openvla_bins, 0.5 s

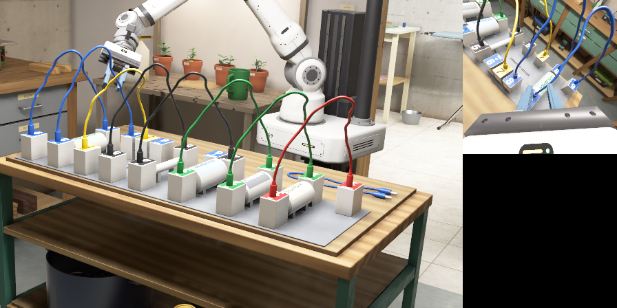R -334 -196 1895, -14 83 -53, -89 -35 -30, 28. Base. Camera 1424, 6 -96 -28

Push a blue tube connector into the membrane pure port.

204 127 113 149 63 148 66 128 128 128
